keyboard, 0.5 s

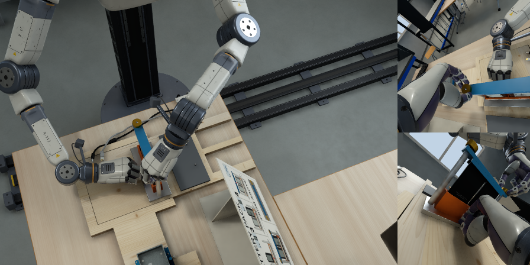R -153 1302 587, 66 75 7, 75 -66 9, 0, tips 21 44 80, 17 47 124, 6 44 74, -10 40 66, -23 39 60. L -90 1146 519, 0 100 0, 71 0 71, 17, tips 18 -30 124, 25 -63 125, 6 -61 125, -10 -43 55, -22 -42 51. Camera 1340, 2 87 49, 100 -2 0

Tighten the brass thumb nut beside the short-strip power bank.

L> z11 thumb 9 35 12 index 2 -20 5 middle 0 -18 5 ring 0 0 2 little 0 0 1
